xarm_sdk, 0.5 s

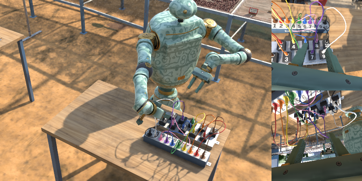R 527 -415 282, -18 74 -65, -96 -27 -4, 60. L 406 -119 260, 21 -73 -65, -96 -27 0, 44. Base. Camera 1489 -1161 1341, -68 41 -61, 49 87 4
right.set_servo_cartesian([526.9, -414.5, 281.6, -176.5, 49.2, -71.5])
right.set_gripper_position(460)
left.set_servo_cartesian([406.1, -119.3, 259.5, -179.9, -49.7, -74.3])
left.set_gripper_position(344)
base.move(0.0, 0.0, 0.0)

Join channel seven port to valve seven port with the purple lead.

finish()
